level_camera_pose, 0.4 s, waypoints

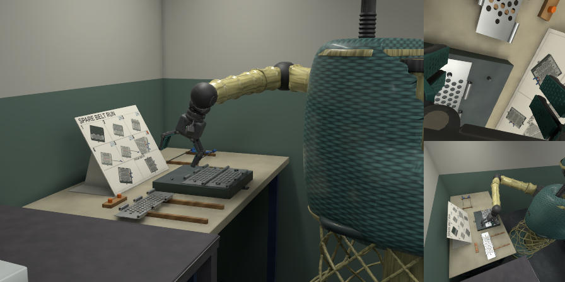R -114 362 1653, -38 91 14, -87 -40 27, 112. Base. Camera 1348, 0 18 98, 100 0 0
R472590663462591514413460527112 B500500500

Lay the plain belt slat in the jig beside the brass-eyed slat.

R465599650477597507407476527112
